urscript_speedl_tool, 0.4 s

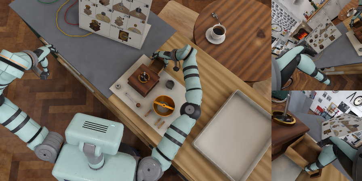R 136 1016 492, -20 98 -10, -80 -10 59, 74, tips 13 -2 105, 18 86 105, 4 83 106. L -330 702 340, 0 100 0, -21 0 -98, 81, tips 13 10 103, 18 -89 104, 3 -90 105. Base. Camera 1073, 0 95 30, 100 0 0

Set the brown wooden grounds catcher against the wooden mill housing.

speedl(in_tool([0.011, 0.000, 0.009, 0.01, -0.08, 0.00]), a=5) # right
rq_move(67) # right
set_thumb([0.000, 0.000, 0.000]) # right
set_index([0.000, 0.000, 0.000]) # right
set_middle([0.000, 0.000, 0.000]) # right
speedl(in_tool([0.000, 0.000, 0.000, 0.00, 0.00, 0.00]), a=5) # left
rq_move(0) # left
set_thumb([0.000, 0.000, 0.000]) # left
set_index([0.000, 0.000, 0.000]) # left
set_middle([0.000, 0.000, 0.000]) # left
set_base([0.000, 0.000, 0.000])
